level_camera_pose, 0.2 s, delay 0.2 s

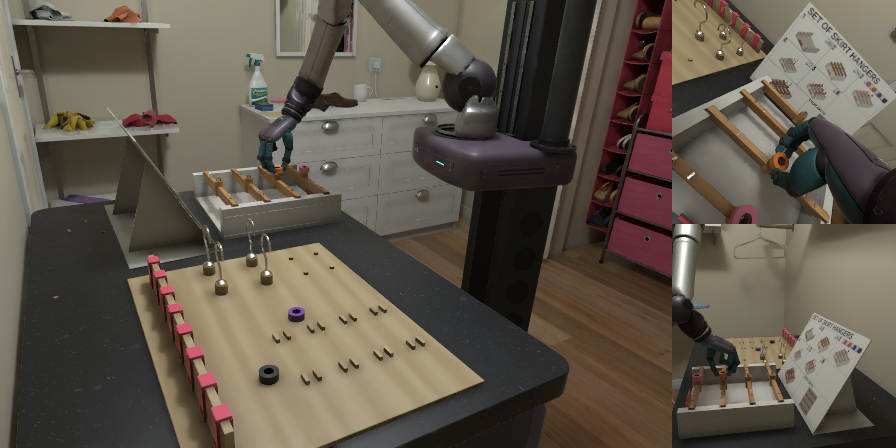R -147 363 1296, 1 100 -1, -79 0 -62, 21, tips 16 28 124, 24 63 125, 6 64 125, -10 43 56, -22 42 51. Base. Camera 1223, 1 37 93, 100 -3 0
R463591574501600499421500438021t500500500i500500500m500500500r500500500l500500500 B500500500

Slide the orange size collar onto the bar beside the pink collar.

R463592574501600499421500438006t502515496i498491497m500494498l501499501
